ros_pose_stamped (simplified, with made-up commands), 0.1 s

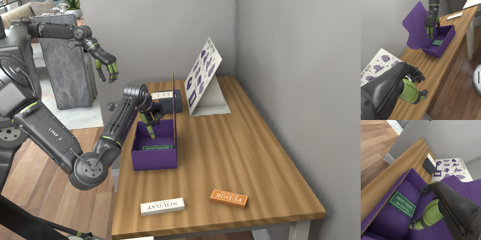R 461 -73 112, 23 -6 -97, 33 94 2, 83, tips 15 -2 125, 24 96 125, 6 96 125, -10 40 66, -21 39 60. L 360 295 208, 1 0 -100, -70 71 -1, 26, tips 15 -27 124, 23 -67 125, 7 -68 126, -10 -40 66, -21 -38 59. Base. Camera 218 -1157 701, 27 85 -45, 94 -33 -6
right_pose: {position: {x: 0.4613, y: -0.0726, z: 0.1120}, orientation: {x: 0.170, y: 0.978, z: -0.009, w: 0.121}}
right_gripper: {position: 0.0831}
right_thumb: {thumb_x: 0.0150, thumb_y: -0.0022, thumb_z: 0.1245}
right_index: {index_x: 0.0239, index_y: 0.0958, index_z: 0.1254}
right_middle: {middle_x: 0.0063, middle_y: 0.0960, middle_z: 0.1252}
right_ring: {ring_x: -0.0100, ring_y: 0.0403, ring_z: 0.0657}
right_little: {little_x: -0.0215, little_y: 0.0393, little_z: 0.0596}
left_pose: {position: {x: 0.3604, y: 0.2947, z: 0.2076}, orientation: {x: -0.381, y: 0.925, z: -0.004, w: 0.006}}
left_gripper: {position: 0.0257}
left_thumb: {thumb_x: 0.0148, thumb_y: -0.0265, thumb_z: 0.1242}
left_index: {index_x: 0.0234, index_y: -0.0668, index_z: 0.1254}
left_middle: {middle_x: 0.0067, middle_y: -0.0676, middle_z: 0.1256}
left_ring: {ring_x: -0.0095, ring_y: -0.0404, ring_z: 0.0655}
left_little: {little_x: -0.0211, little_y: -0.0385, little_z: 0.0591}
base: {forward: 0.0000, left: 0.0000, turn_left: 0.000}

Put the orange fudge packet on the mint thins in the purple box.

right_pose: {position: {x: 0.4434, y: -0.1193, z: 0.1180}, orientation: {x: 0.191, y: 0.974, z: -0.013, w: 0.120}}
right_gripper: {position: 0.0834}
right_thumb: {thumb_x: 0.0151, thumb_y: -0.0030, thumb_z: 0.1247}
right_middle: {middle_x: 0.0063, middle_y: 0.0961, middle_z: 0.1252}
right_ring: {ring_x: -0.0101, ring_y: 0.0399, ring_z: 0.0652}
right_little: {little_x: -0.0212, little_y: 0.0393, little_z: 0.0597}
left_pose: {position: {x: 0.3601, y: 0.2943, z: 0.2077}, orientation: {x: -0.381, y: 0.925, z: -0.004, w: 0.007}}
left_gripper: {position: 0.0253}
left_thumb: {thumb_x: 0.0144, thumb_y: -0.0268, thumb_z: 0.1241}
left_index: {index_x: 0.0234, index_y: -0.0669, index_z: 0.1254}
left_ring: {ring_x: -0.0096, ring_y: -0.0406, ring_z: 0.0655}
left_little: {little_x: -0.0209, little_y: -0.0385, little_z: 0.0592}
base: {forward: 0.0001, left: 0.0000, turn_left: 0.000}
